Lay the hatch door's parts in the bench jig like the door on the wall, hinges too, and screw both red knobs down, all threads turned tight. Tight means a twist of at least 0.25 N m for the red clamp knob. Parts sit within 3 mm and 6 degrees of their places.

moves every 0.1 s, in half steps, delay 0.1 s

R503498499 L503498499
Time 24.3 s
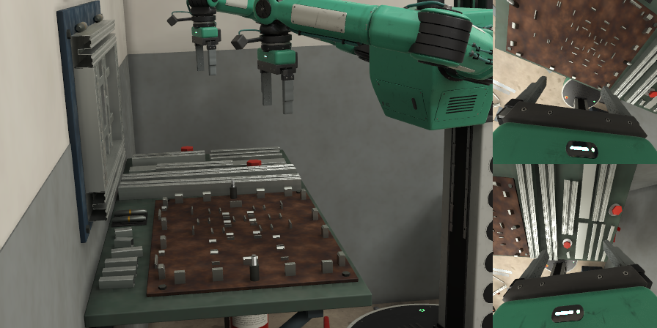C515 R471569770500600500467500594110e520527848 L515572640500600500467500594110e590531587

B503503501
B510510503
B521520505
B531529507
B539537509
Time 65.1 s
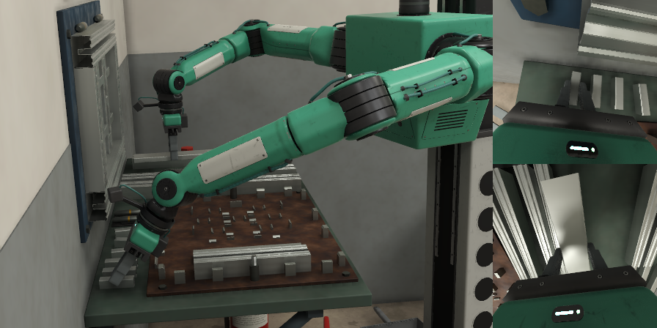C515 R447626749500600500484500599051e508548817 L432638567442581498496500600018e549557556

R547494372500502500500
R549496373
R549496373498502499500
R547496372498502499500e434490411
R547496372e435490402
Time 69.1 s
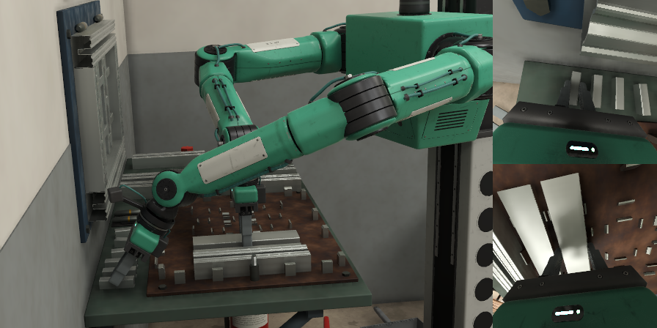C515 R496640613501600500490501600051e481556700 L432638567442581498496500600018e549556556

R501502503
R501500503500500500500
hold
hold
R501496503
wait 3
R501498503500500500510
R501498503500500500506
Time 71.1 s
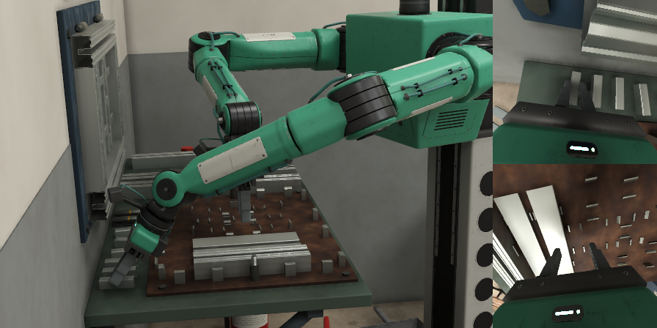C515 R496627631500600499491501600057e474545721 L432638567442581498496500600018e549556556

R501492641501502498484
R500498643
R502500644503500499492e506492634
R500500643e515492638
R499500642e526496642
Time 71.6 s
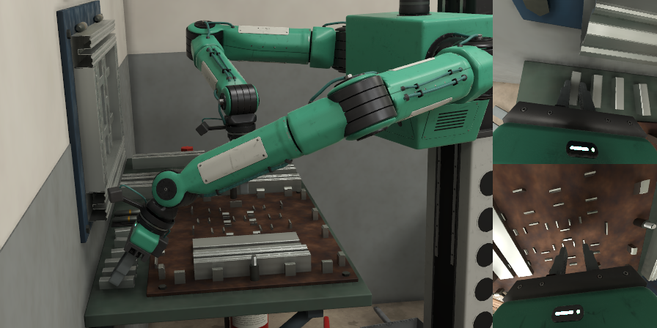C515 R495625663501600499491501600031e473542749 L432638567442581498496500600018e549556556

R491500642e539504648
R484500640e552502646
R471500637e565504644
R463500634e576508634
R461500635502502501500e588514633
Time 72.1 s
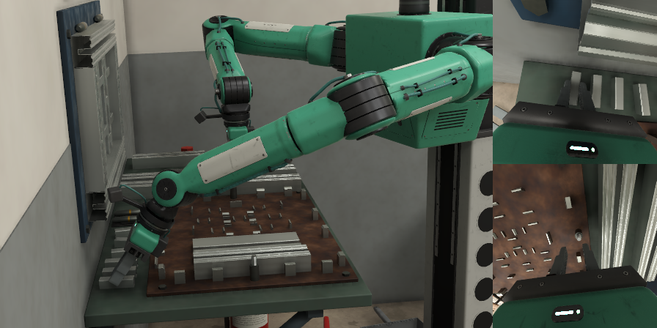C515 R491625702501600499491501600031e489543795 L432638567442581498497500600018e549557556

R465498635e598518624
R474498636e604522610
R485498638
R495500640
R505498639
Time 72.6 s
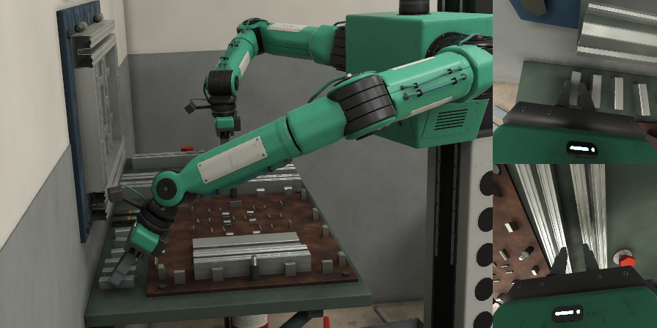C515 R483625733501600499492501600031e511548820 L431638568442581498497500600018e549557556

R515498638
R526498635e644540556
R539498633e649542543
R544498632e647542528
R542498632e638534515
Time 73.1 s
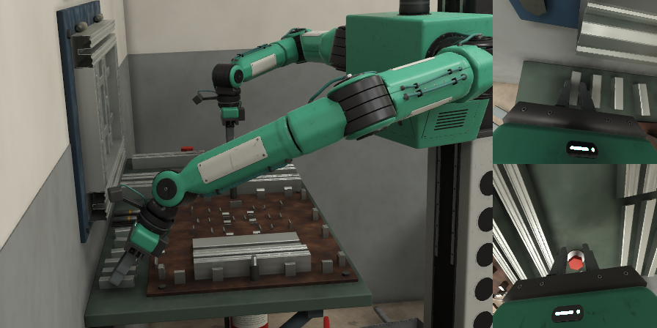C515 R488625769500600499492501600031e550558837 L432638568442581498497500600018e549557556

R533498635e619524504
R519498640e594514498
R507498635e568508496
R501500627503502499500e544506496
R500502608e525504497
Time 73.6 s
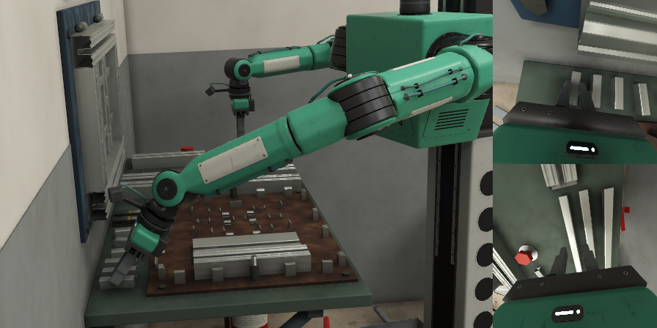C515 R494626807500600499492501600031e582565839 L432638567442581498496500600018e548557556

R499506579
R502510548
R501504522
hold
hold
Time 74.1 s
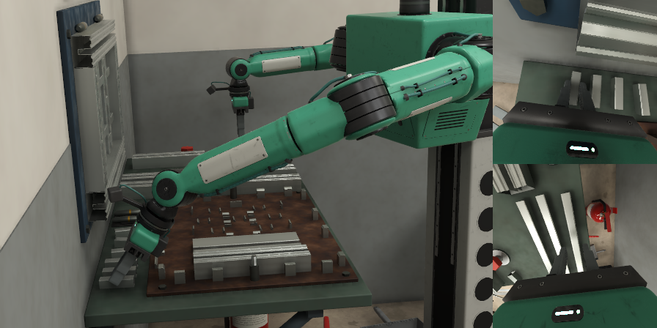C515 R494627822501600500493500600031e585565839 L432638568442581498497500600018e548557556

R501498498
hold
hold
R502498497
R503498495
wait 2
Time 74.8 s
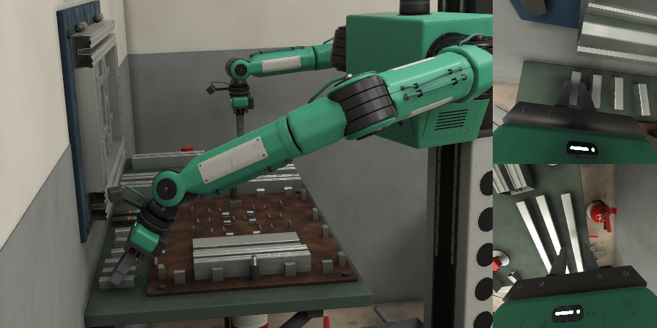C515 R493627821500600500493500600031e584565839 L432638567442581498496500600018e548557556

R510518499
R514538499
R517550499e508510498
R514550499497500501500
R510544499
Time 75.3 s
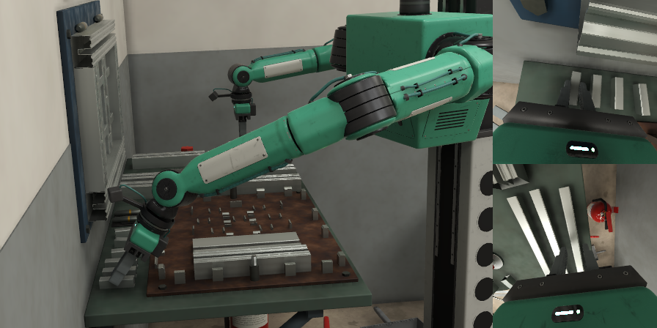C515 R496634821501600500493500600031e586565838 L432638567442581498496500600018e548557556

R507534500
R503518499
hold
R501498498
R503498499502500501478
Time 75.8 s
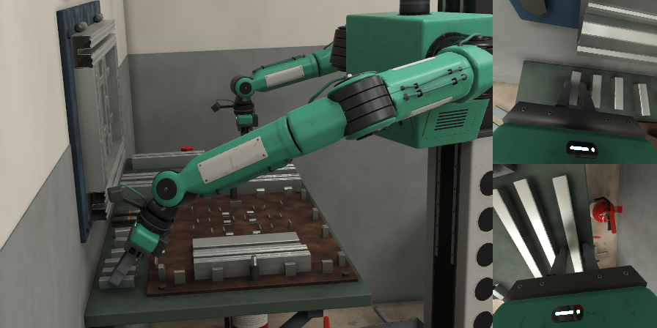C515 R497642821500600499493501600031e586566838 L432638568442581498496500600018e548557556

R503498499
R503498499500500500500
hold
hold
hold
R503478499
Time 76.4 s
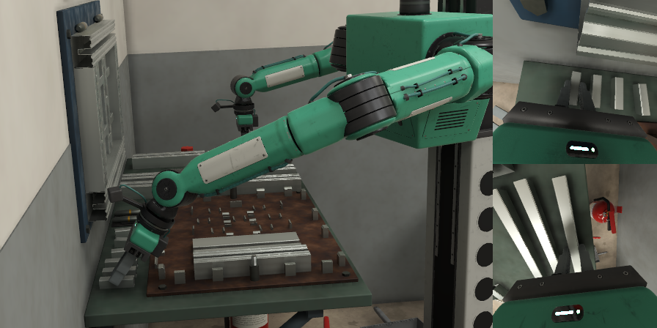C515 R497642821500600499493501600018e586566838 L432638567442581498496500600018e548557556

R501458494e503502499
R502448466e497498501
R501446433e489498503
R500440404e474494505
R495440387e456496506
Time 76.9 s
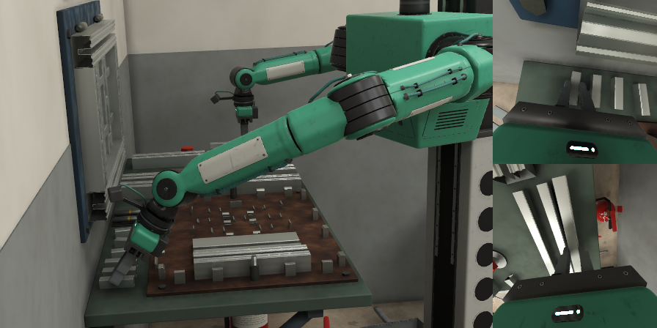C515 R497632812500600500493500600018e585566838 L432638568442581498496500600018e548557556

R491458375e429492506
R482478370e405486506
R468492371e380480502
R457496374e360474493
R455498373
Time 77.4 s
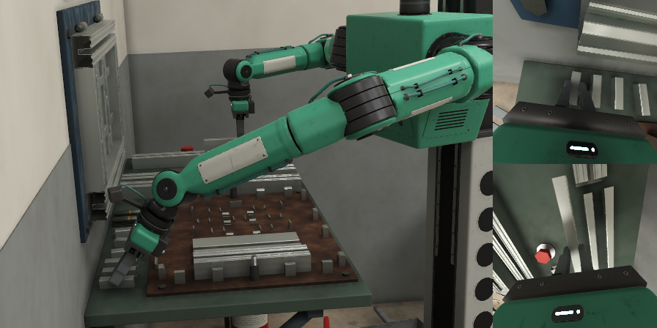C515 R493625784500600500493500600018e567563839 L432638567442581498496500600018e548557556

R459496370
R467498368499498502500
R477498367
R488498364
R496496362e361456416
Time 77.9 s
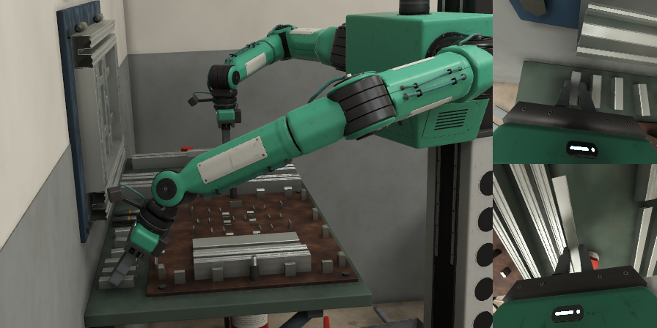C515 R484625751500600500492500600018e529552830 L431638567442581498496500600018e548557556

R508498362e368462402
R516496365e378466392
R529498366e388472384
R537498368e399478376
R545498371e410488366
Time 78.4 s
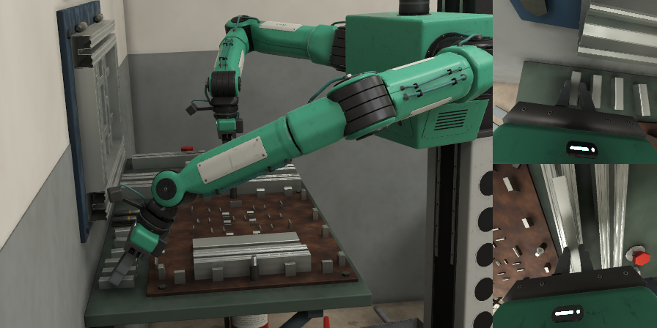C515 R486625716500600500492500600018e496543805 L431638567442581498496500600018e549557556

R547498372e421490364
R537496368e431492358
R522498366e443498354
R509498365e457502355
R500498365e469504358
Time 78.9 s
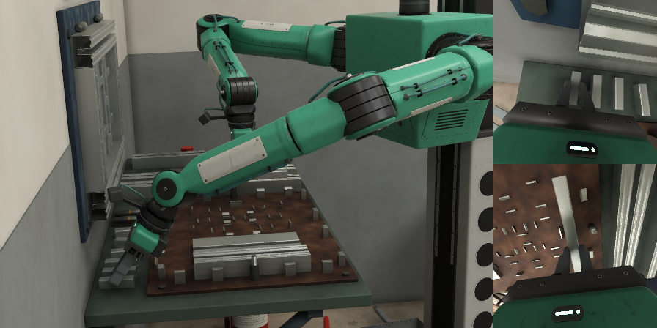C515 R496625683500600501492499600018e477540769 L432638567442581498496500600018e549556556

R498498363e480508362
R497500365e490514366
R498510368499498502500e499522366
R498526372e506530373
R497542384e512538388
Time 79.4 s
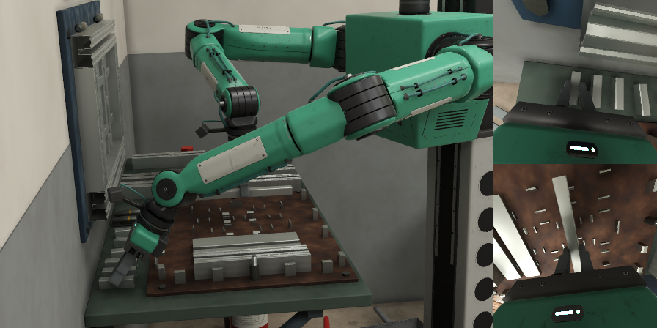C515 R496627645500600501491499600018e473544727 L432638567442581498496500600018e549556556

R495548404e516540404
R496540430
R497528454
R496514479
R499504495
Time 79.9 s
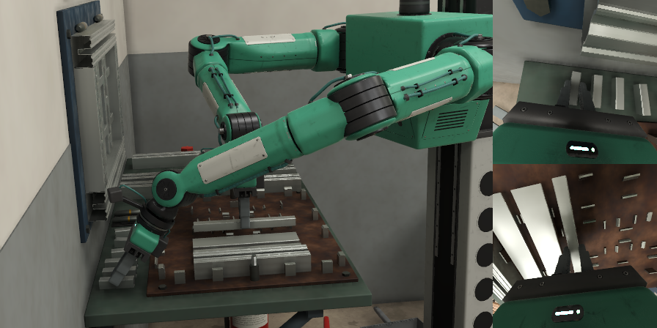C515 R495637625500600501491499600018e477551711 L432638567442581498496500600018e549556556

hold
hold
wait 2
R499498506
hold
hold
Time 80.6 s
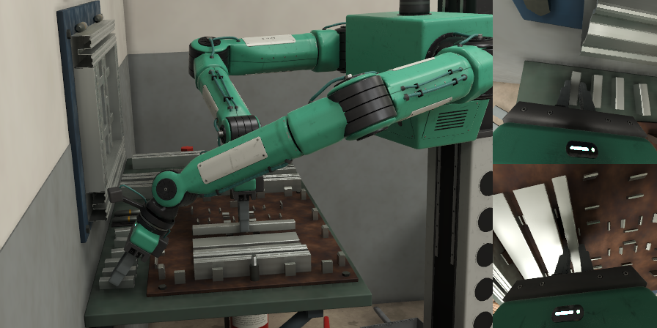C515 R495637625500600500491500600018e476551711 L432638567442581498496500600018e549556556

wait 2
R502502501
R502506501499500497500
R501510503
R501510503
R501510503
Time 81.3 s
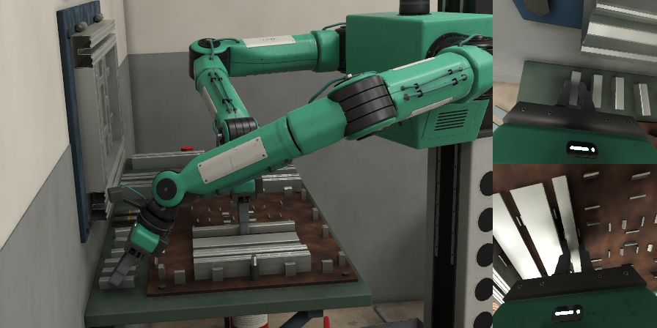C515 R495639626501600500491500600018e476553711 L432638567442581498496500600018e549556556

R502508501
R502506501
hold
hold
R502498501500500500500
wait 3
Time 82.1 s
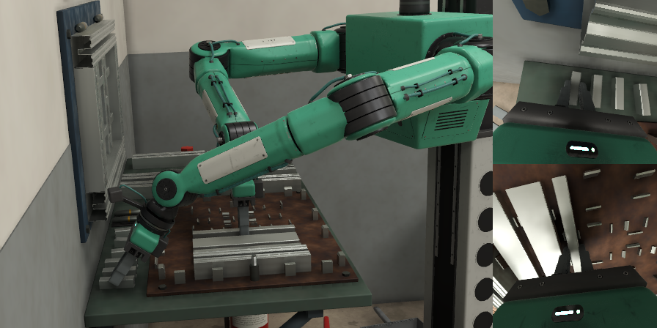C515 R495640625501600500491500600018e476553711 L432638567442581498496500600018e549556556

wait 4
R501498503500500500510
R501498503500500500506
hold
R502498501
hold
hold
R501496503
R501478503
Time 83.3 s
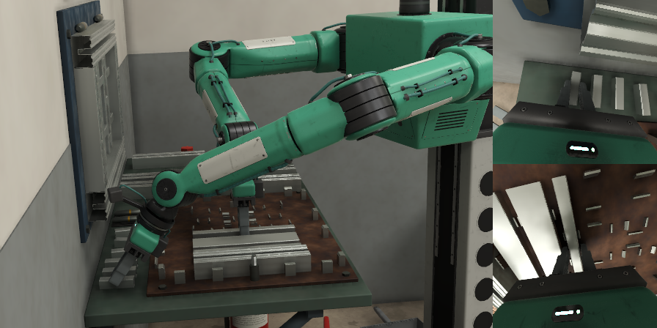C515 R495640625501600500491500600024e476553711 L432638567442581498496500600018e549556556

R500454504 L503496502
R482442526500500504500 L511486502
R461444553498500511500 L520472502
R442440577498500515500e487448576 L529452518500488500500
R431436591499500518500e490442590 L535442540500472500500
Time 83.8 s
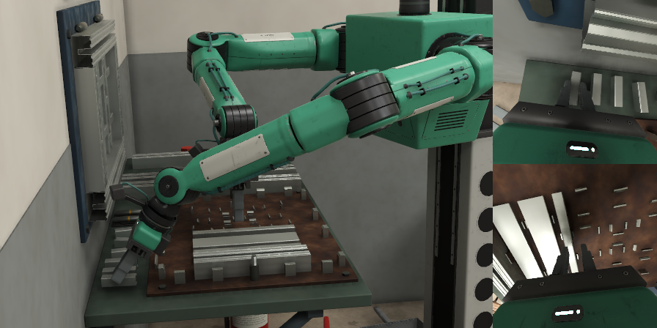C515 R491630630497600500491500600024e475547718 L433636567441581498496500600018e550554554

R426444600499500521500 L545454565498454499500e493464508
R424460603499500521503 L554478581499442497500e485490517
R418476605499500521500 L560494587500436500500
R414488607500500523500 L561496588499432502500
R417496611500500523500e513494606 L566498591500432500500
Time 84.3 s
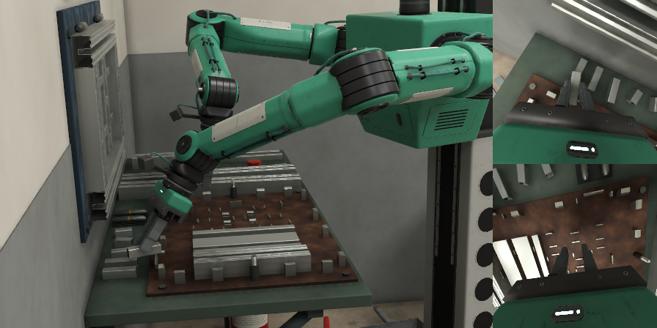C515 R471618655480598498491500600027e473535744 L445628583447581475457500590018e549545556

R417496611499500525500e519496600 L567498594500430500500
R415494610497500524500e525500606 L570500593500430500500
R416496608498500522500e528510601 L569500595501432498500
R416496608500500523500e532510594 L570500596501432498500
R418496609500502523500e535514589 L572502597501432498500
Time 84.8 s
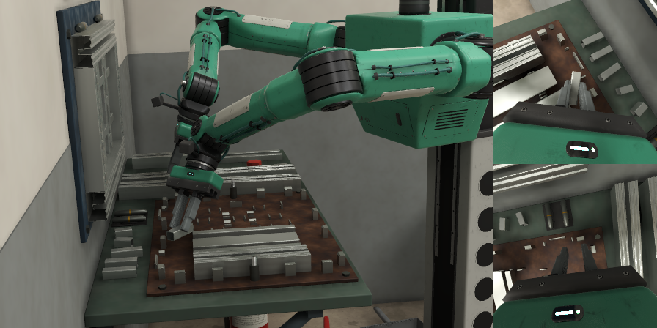C515 R449618683460592496490501600027e479535772 L462627607470581449413499550018e536547572

R422494602498502522500e538512581 L567500590499436497500
R431496591499500521500 L563500582501442498500e467518574
R448502567500500516500 L551506563500454500500e474502562
R465506547500500512500 L535510542500468500500e483500548
R484508523 L520510521500482500500
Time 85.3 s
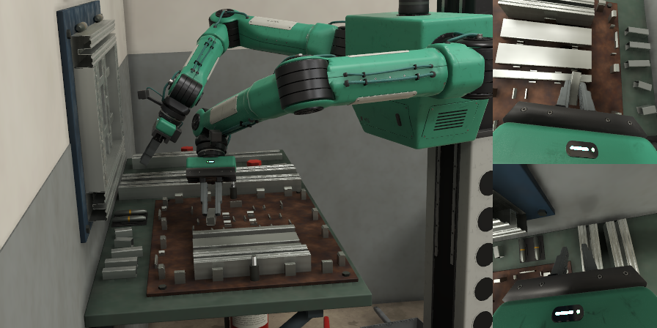C515 R429618708444583495491500600027e488538792 L477628630501581441400500499018e527551591

R495504509501500503500 L509506505
hold
R504496498
hold
hold
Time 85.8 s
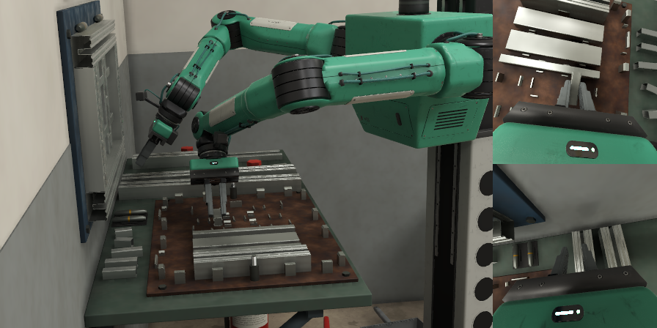C515 R427619711442581495491500600027e489539794 L479630632506581441400500491018e526552594

hold
R505496496
R506496494
hold
hold
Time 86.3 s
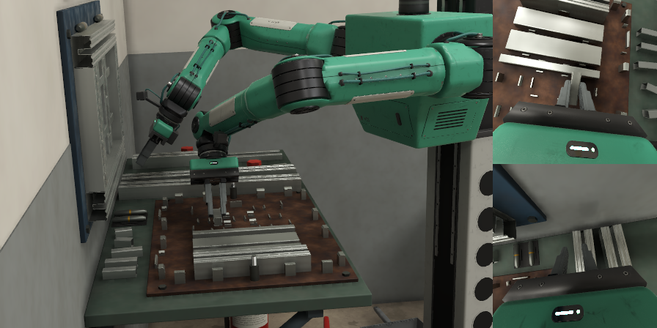C515 R427619710442581495491500600027e489539794 L479630632505581441400500491018e526552594

hold
L503500499
L502506501503500499500
L502510501
L503510499
L503510499
L504510498
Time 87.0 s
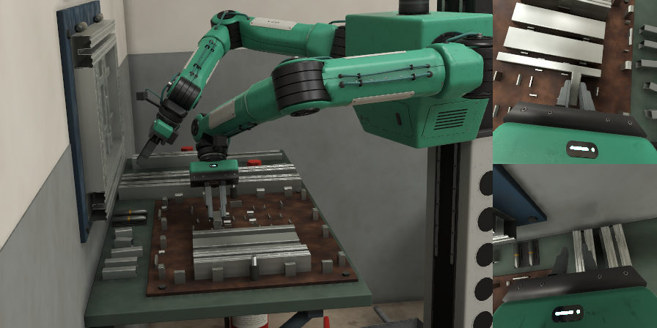C515 R427619710442581495491500600027e489539794 L479632633506581442400501491018e526553594

L502508497
L503508495
L502508497
L501510498
L503510499
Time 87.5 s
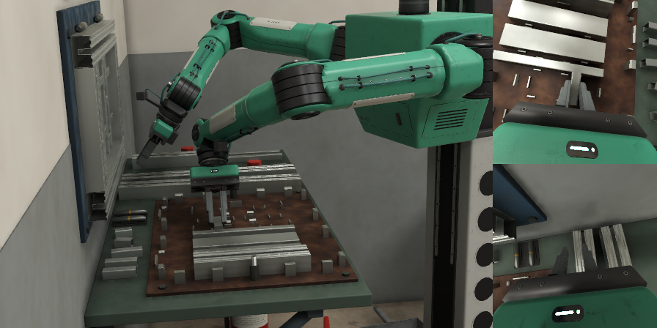C515 R427619710442581495491500600027e489539794 L479635632506581442400501491018e526555594

L503508499
hold
L503500499
hold
hold
L503500499502500501510
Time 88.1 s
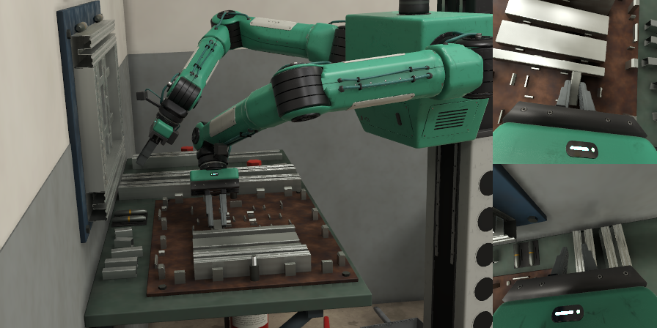C515 R427619710442581495491500600027e489539794 L479636632506581442400501491018e526556594

L503500499502500501507
hold
hold
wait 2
L502488504
L501470517
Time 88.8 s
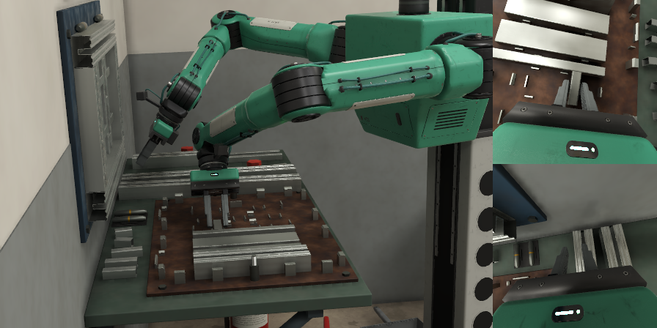C515 R427619710442581495491500600027e489539794 L479637632505581442400500491025e526556594

R505498491 L492458514500508500500
R512496472 L474458485500526500500
R517496445 L458466449503542499500
R520496416 L449480425503554499500
R517502398e454502409 L443490417503562499503
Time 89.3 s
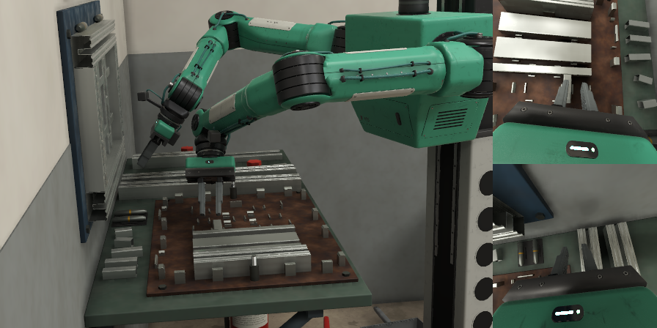C515 R429619705442581494491500600027e486539790 L474628630496582442400501508025e527549591

R512510388e454502395 L438494416501566498500
R506526396e459510394 L439496419501566498500
R501544414 L441498420503566499500
R498550438 L443498421503564499503
R498542457 L443498421503564499500
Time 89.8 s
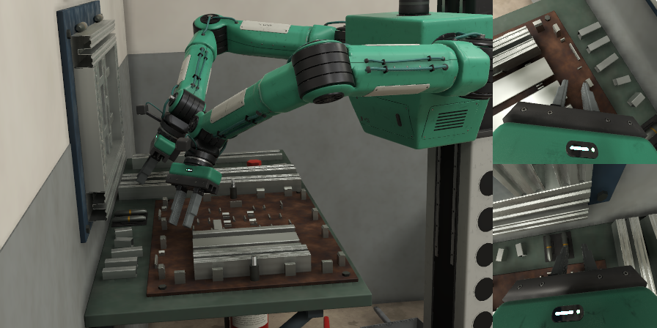C515 R431624679442582495491499600027e476541766 L458627608467583455420501561028e536543573

R499526474 L441498423501564498500
L444496422501566498500
L448498427503564499500
L453500434503556499500
L462504447500546500500
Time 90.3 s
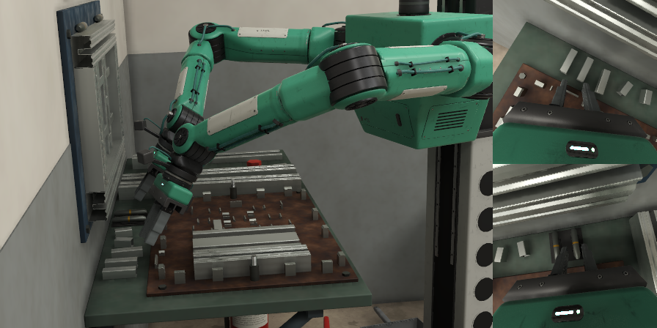C515 R430631673442581495491500600027e474545759 L442627586449585484471501596031e548545557

L473508463500534500500
L485508479500522500500
L495504492
hold
L503498502
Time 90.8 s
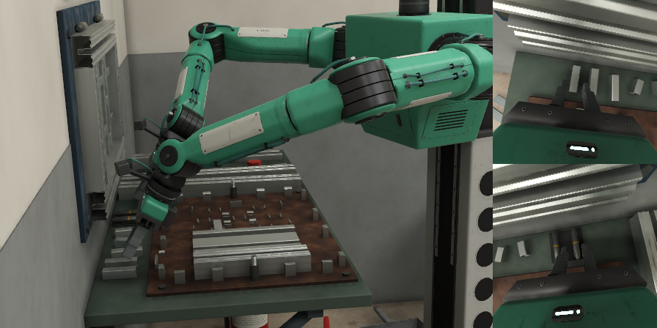C515 R430631673442581495491500600027e474545759 L437629579447585496493500600031e549549555

hold
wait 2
R502500501
R501500503
hold
R502498501
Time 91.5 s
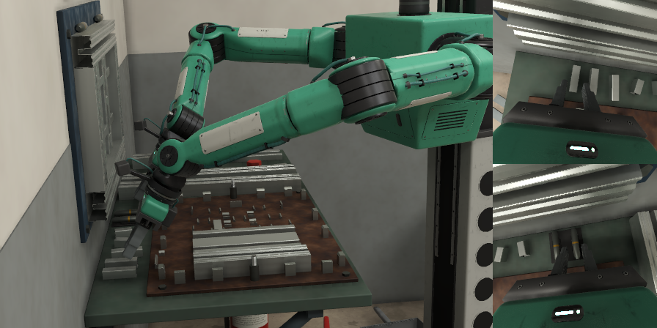C515 R430631673442581495491500600027e474545759 L437629579447585496493501600031e549549555

hold
R500500500 L500500500
R489516498 L491516499
R476536497 L479534499
R470544496e495526478 L474544501
R471538499e495520474 L477538500
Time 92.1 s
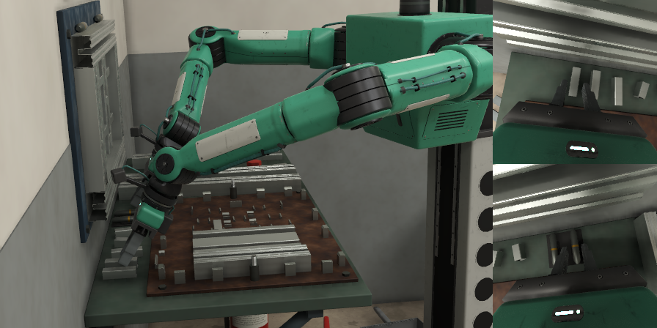C515 R426638673442582495491500600027e474549757 L433635579448585496493501600031e546554559

R486520501 L488520500
R499506502
hold
hold
R501500498500500500481 L502500501500500500479
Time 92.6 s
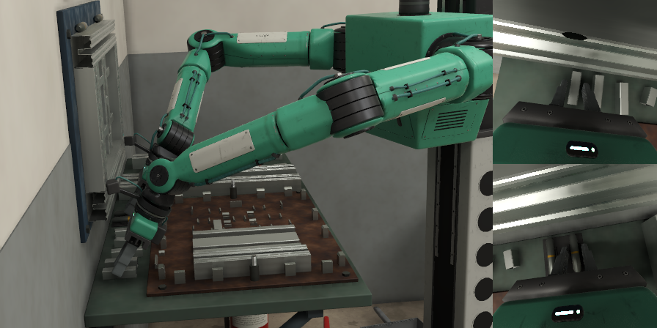C515 R423640673442581495491500600027e473550755 L431638579447585496493501600031e544557561

R501500498
hold
hold
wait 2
R511484502
R521474501500498500500
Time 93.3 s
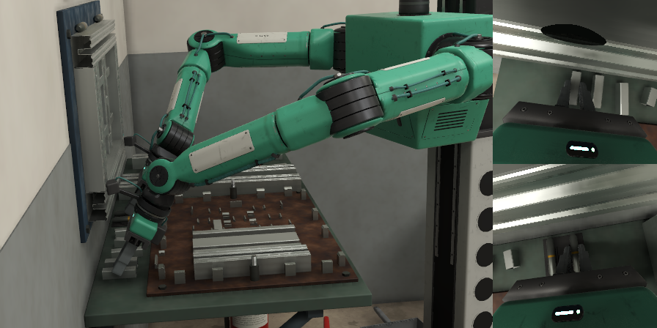C515 R424640673442582495491500600016e473550756 L431638579448585496493501600018e544557561

R524470496499482502500
R523476493502464501500
R525480489502450501500e508480533
R530478485502442501500e510476534
R534482486502438501500e511478537
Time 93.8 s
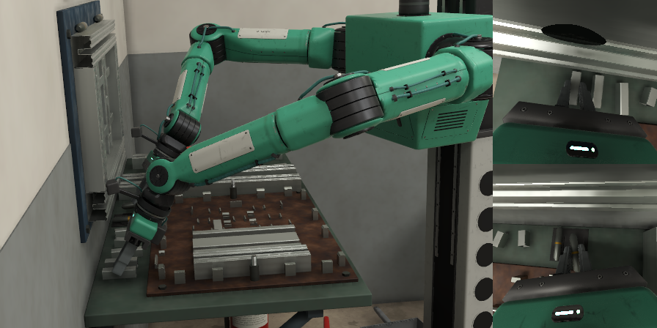C515 R429635671445581480464499593016e475546762 L431638579448585496493501600018e544557561

R536486487502436501500e511476532
R535492488500436500500e510486530
R535496488500436500500e509504528
R533496487502436501500e507516527
R532500489501436503500e505522519
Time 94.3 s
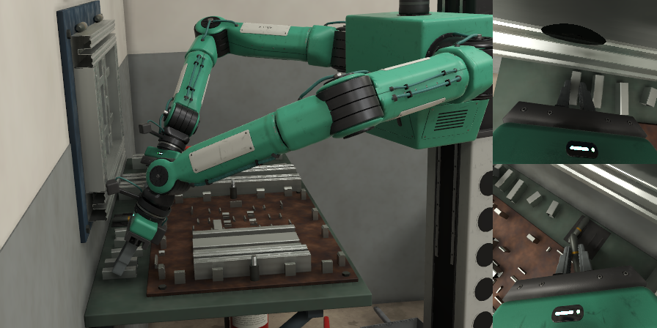C515 R438632668465581454419499559016e478542771 L431638579448585496493500600018e544557561

R531500491501438503500e504514512
R531500491501438503500e502526508 Le498508503
R528500489501442503500e501550510
R523504493501448503500
R519510495499458502500
